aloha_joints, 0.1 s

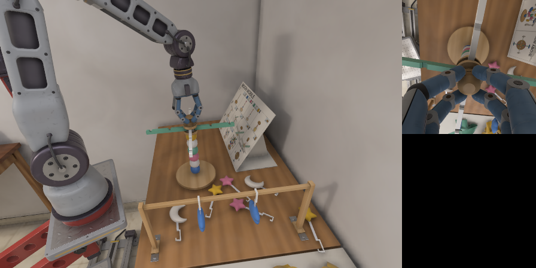R joints -7 5 121 -1 53 20, 695 47 1042, 1 -1 -100, 98 -21 1, 8, tips 19 -12 145, 18 12 146, -18 11 146, -18 -11 146. Torso joints 387. Base. Camera 457 -575 1382, 35 77 -53, 89 -45 -8
[-0.123, 0.095, 2.115, -0.016, 0.927, 0.343, 0.07, 0.019, -0.012, 0.145, 0.018, 0.012, 0.146, -0.018, 0.011, 0.146, -0.018, -0.011, 0.146, 0.387, 0.000, 0.000, 0.000]

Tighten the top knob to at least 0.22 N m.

[-0.120, 0.094, 2.115, -0.010, 0.926, 0.853, 0.00, 0.018, -0.007, 0.143, 0.018, 0.003, 0.142, -0.018, 0.002, 0.142, -0.018, 0.000, 0.142, 0.387, 0.000, 0.000, 0.000]
